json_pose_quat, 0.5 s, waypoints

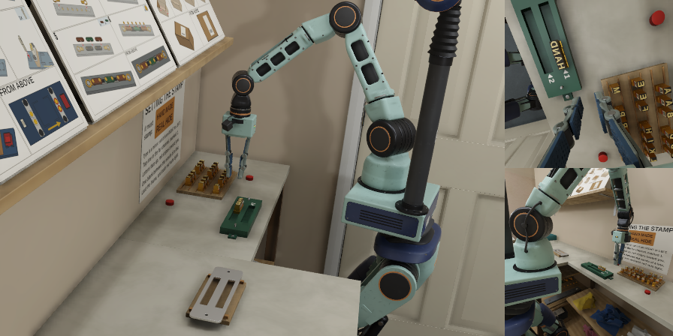R 483 42 921, -1 1 -100, 98 22 -1, 24. Base. Camera -293 1864 1665, 34 -87 -35, -91 -40 10
{"arm": {"position": [0.483, 0.042, 0.921], "rotation": [0.007, -0.625, -0.781, 0.001], "gripper": 0.024}, "base": [0.000, 0.000, 0.000]}

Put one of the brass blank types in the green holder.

{"arm": {"position": [0.573, -0.107, 0.902], "rotation": [0.002, -0.625, -0.781, 0.001]}}
